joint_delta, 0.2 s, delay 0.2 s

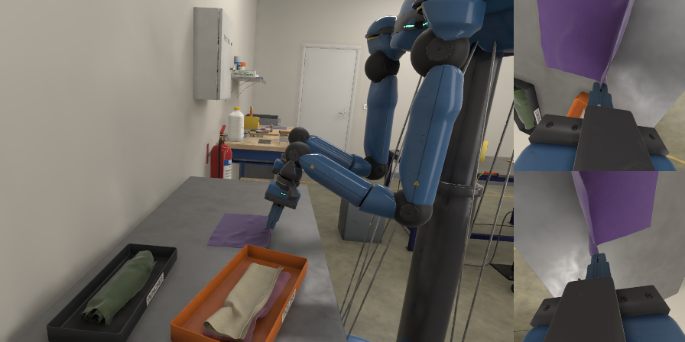R joints -14 -10 125 -4 -99 -77, 414 -150 96, 29 0 -96, 96 -1 29, 2. L joints -23 -6 119 -7 -98 -68, 424 95 80, 28 0 -96, -96 -1 -28, 2. Torso joints 756. Base. Camera 414 1003 469, 7 -97 -24, -100 -8 5

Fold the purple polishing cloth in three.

R522596411521413482498 L537579424534425470498 B500500500
